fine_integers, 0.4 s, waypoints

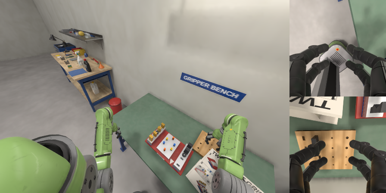R 544 -317 226, 1 0 -100, 42 91 0, 45, tips 19 -31 147, 18 30 147, -18 30 146, -18 -30 146. L 367 373 210, 1 -1 -100, 71 -71 1, 33, tips 18 24 147, 18 -25 147, -18 -25 147, -18 25 146. Base. Camera 95 37 900, 73 25 -64, 33 -94 1
54436,-31703,22575,6821,30584,-11,4477,1871,-3054,14679,1842,3022,14708,-1842,2968,14630,-1842,-2996,14634,36660,37264,21035,28895,12000,91,3288,1826,2404,14694,1842,-2484,14651,-1842,-2460,14672,-1842,2465,14644,0,0,0

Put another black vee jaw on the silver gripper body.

55797,-32453,21624,6837,30710,37,4451,1875,-3048,14677,1842,2999,14707,-1842,2980,14624,-1842,-3006,14628,37976,36543,20807,28997,12046,-49,3222,1826,2468,14650,1842,-2458,14660,-1842,-2379,14686,-1842,2474,14639,184,-107,-3
